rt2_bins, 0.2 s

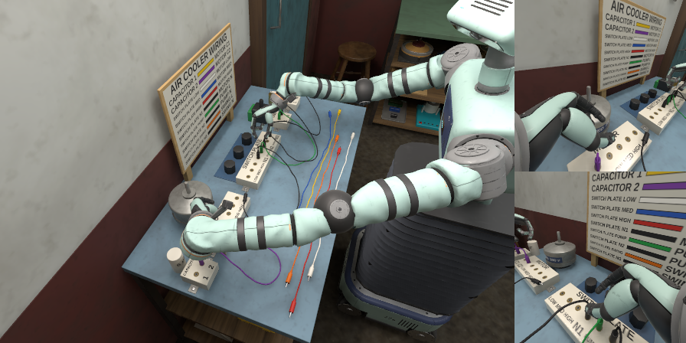R 646 53 886, -17 60 -78, 96 26 0, 12, tips 13 22 105, 13 57 105, 5 37 62. L 655 381 900, -19 -70 -69, -96 27 0, 12, tips 12 -22 104, 13 -56 105, 5 -36 62. Base. Camera 357 804 1581, 26 -63 -74, -93 -36 -2

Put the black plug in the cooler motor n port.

0 128 128 128 128 128 128 218 128 128 128 128 128 128 128 128 128 128 128 128 128 128 128 217 128 128 128 128 128 128 128 128 128 128 128 128
